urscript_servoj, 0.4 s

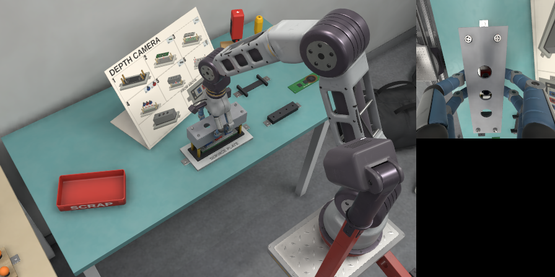R joints -14 22 112 0 45 15, 785 122 107, 1 0 -100, 100 -1 1, 51, tips 19 -34 146, 18 33 146, -18 34 146, -18 -34 146. Torso joints 333. Camera 92 653 1150, 50 -36 -79, -59 -81 0
servoj([-0.2492, 0.3796, 1.9627, 0.0014, 0.7913, 0.2602])
rq_move(152)
set_thumb([0.019, -0.034, 0.146])
set_index([0.018, 0.033, 0.146])
set_middle([-0.018, 0.034, 0.146])
set_ring([-0.018, -0.034, 0.146])
set_torso([0.333])

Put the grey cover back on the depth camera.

servoj([-0.2504, 0.4251, 1.9844, 0.0008, 0.7241, 0.2628])
rq_move(182)
set_thumb([0.018, -0.001, 0.135])
set_index([0.018, -0.011, 0.127])
set_middle([-0.018, -0.011, 0.127])
set_ring([-0.018, 0.011, 0.127])
